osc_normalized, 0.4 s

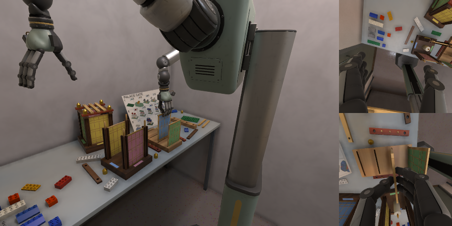R 398 -280 216, -9 2 -100, -97 21 9, 0, tips 0 -11 145, 23 7 146, 0 7 146, -23 7 146. L 503 312 497, 1 0 -100, 0 -100 0, 126, tips 0 76 145, 23 -74 147, 0 -74 147, -23 -74 147. Base. Camera -96 644 604, 42 -84 -34, -89 -46 4

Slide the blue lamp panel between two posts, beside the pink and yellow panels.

[0.008, 0.019, 0.324, 0.001, -0.001, 0.199, 1.00, 0.000, 0.000, 0.000, 0.000, 0.000, 0.000, 0.000, 0.000, 0.000, 0.000, 0.000, 0.000, 0.000, 0.000, 0.000, 0.000, 0.000, 0.000, -1.00, 0.000, 0.000, 0.000, 0.000, 0.000, 0.000, 0.000, 0.000, 0.000, 0.000, 0.000, 0.000, 0.000, 0.000, 0.000]
